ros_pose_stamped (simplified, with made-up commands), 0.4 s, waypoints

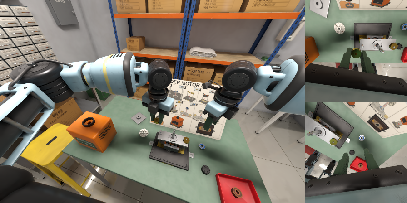R 484 -160 1012, 0 0 -100, 70 -72 0, 41. L 473 56 1002, 0 1 -100, -32 -95 -1, 26. Base. Head 12 40. Camera 187 17 1344, 75 15 -64, 20 -98 0
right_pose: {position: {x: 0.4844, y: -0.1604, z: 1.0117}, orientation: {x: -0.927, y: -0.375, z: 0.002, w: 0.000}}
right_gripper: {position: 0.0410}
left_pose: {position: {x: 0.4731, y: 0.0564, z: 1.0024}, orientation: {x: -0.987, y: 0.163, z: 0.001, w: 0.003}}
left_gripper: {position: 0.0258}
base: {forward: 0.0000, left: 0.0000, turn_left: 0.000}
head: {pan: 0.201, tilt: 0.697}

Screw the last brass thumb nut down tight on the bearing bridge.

right_pose: {position: {x: 0.4934, y: -0.1814, z: 0.9399}, orientation: {x: -0.859, y: -0.511, z: 0.003, w: 0.001}}
right_gripper: {position: 0.0440}
left_pose: {position: {x: 0.4597, y: 0.0329, z: 0.9893}, orientation: {x: -0.996, y: 0.093, z: -0.001, w: 0.000}}
left_gripper: {position: 0.0000}
base: {forward: -0.0002, left: -0.0001, turn_left: 0.000}
